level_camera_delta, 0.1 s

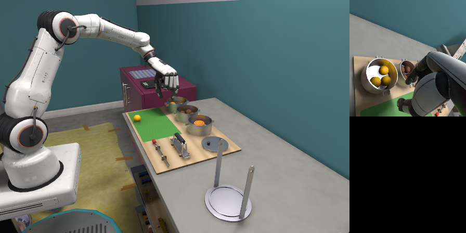R -41 396 1029, -2 98 -17, 94 -4 -35, 26, tips 21 34 176, 22 99 178, 9 62 105, -14 57 94, -30 55 84. Base. Camera 508, 0 45 89, 100 0 0

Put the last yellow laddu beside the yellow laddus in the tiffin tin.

R466503478512501495500t500500500i500500500m500500501r500500499l500500501
